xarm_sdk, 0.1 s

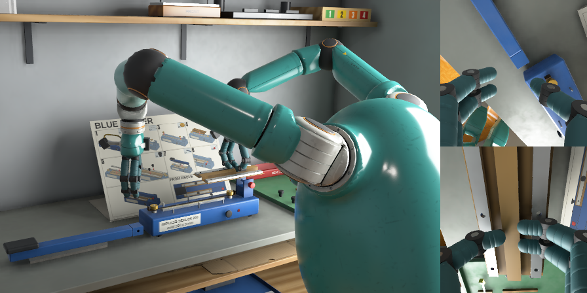R 471 -121 137, 0 0 -100, 95 -31 0, 12, tips 0 -17 131, 12 12 131, -12 12 131. L 534 216 149, 0 -1 -100, 58 -81 1, 39, tips 0 29 145, 12 -28 147, -12 -28 147. Base. Camera -426 1056 578, 61 -75 -24, -77 -64 2
right.set_servo_cartesian([471.3, -120.6, 137.5, 179.9, -0.1, 72.2])
right.set_gripper_position(83)
right.move_thumb(0.0, -17.4, 130.9)
right.move_index(11.5, 12.0, 130.9)
right.move_middle(-11.5, 12.0, 130.8)
left.set_servo_cartesian([534.0, 216.1, 148.6, 179.6, 0.2, 35.8])
left.set_gripper_position(265)
left.move_thumb(0.0, 28.6, 145.4)
left.move_index(11.5, -27.8, 146.6)
left.move_middle(-11.5, -27.9, 146.5)
base.move(0.0, 0.0, 0.0)

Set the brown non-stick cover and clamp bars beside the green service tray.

right.set_servo_cartesian([460.8, -153.2, 137.5, 180.0, 0.1, 72.1])
right.set_gripper_position(0)
right.move_thumb(0.0, -3.4, 121.8)
right.move_index(11.5, 0.1, 123.9)
right.move_middle(-11.5, 2.1, 125.8)
left.set_servo_cartesian([534.0, 216.3, 148.4, 179.6, 0.2, 35.9])
left.set_gripper_position(266)
left.move_thumb(0.0, 28.9, 145.5)
left.move_index(11.5, -28.3, 146.9)
left.move_middle(-11.5, -28.4, 146.9)
base.move(-0.1, 0.1, 0.0)
